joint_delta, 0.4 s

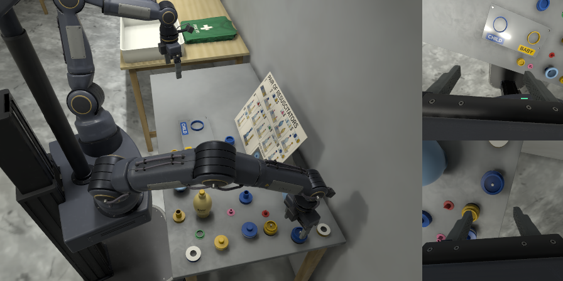R joints 30 51 5 62 -25 61 -15, 551 -465 832, -1 1 -100, 0 -100 -1, 71. L joints -20 11 -15 98 -18 74 11, 416 238 1067, 0 0 -100, 0 -100 0, 110. Torso joints 508. Base. Camera 94 -796 1749, 30 63 -72, 90 -44 -1

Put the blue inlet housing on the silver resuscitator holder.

R490598499367502528487500 L599468446465500513336500 B500500500
